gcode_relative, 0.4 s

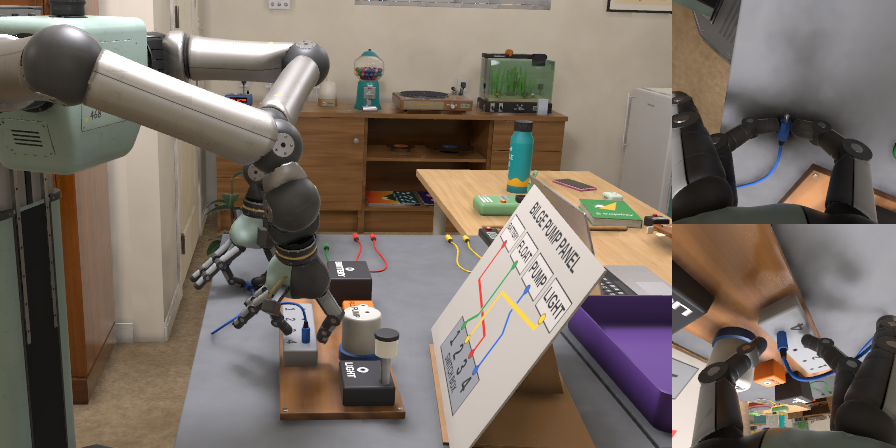R 607 -256 62, -2 35 -94, -100 6 5, 40, tips 0 -29 145, 23 99 132, 0 28 146, -23 101 131. L 395 30 3, -12 -6 -99, 77 62 -13, 12, tips 0 17 129, 23 -100 132, 0 -13 131, -23 -102 129. Base. Camera 953 -1317 551, -26 92 -28, 96 28 3

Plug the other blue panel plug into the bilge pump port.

T1 G91 G1 X0.0 Y0.0 Z0.0 A0.0 B0.0 C0.0 S40.0
T1 M100 (thumb) 0.0 1.9 0.3
T1 M100 (index) 0.0 1.1 -1.0
T1 M100 (middle) 0.0 -1.9 0.8
T2 G91 G1 X0.0 Y0.0 Z0.0 A0.0 B0.0 C0.0 S0.0
T2 M100 (thumb) 0.0 -5.7 -3.9
T2 M100 (index) 0.0 2.0 1.4
T2 M100 (middle) 0.0 11.1 -6.9
T2 M100 (ring) 0.0 1.4 1.4
